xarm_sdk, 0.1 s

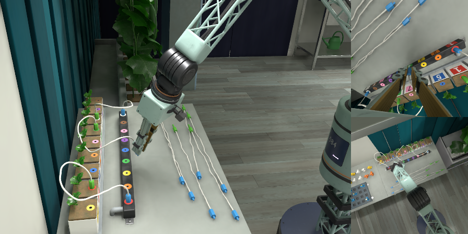R 948 85 932, 30 -24 -92, 66 76 1, 14. Base. Camera 1007 1041 1583, -16 -86 -49, -99 16 4
arm.set_servo_cartesian([948.1, 84.7, 932.0, 179.1, 22.7, 138.7])
arm.set_gripper_position(70)
base.move(0.0, 0.0, 0.0)

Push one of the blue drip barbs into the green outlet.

arm.set_servo_cartesian([965.6, 75.2, 924.2, 179.5, 30.6, 139.3])
arm.set_gripper_position(0)
base.move(0.0, -0.1, 0.0)
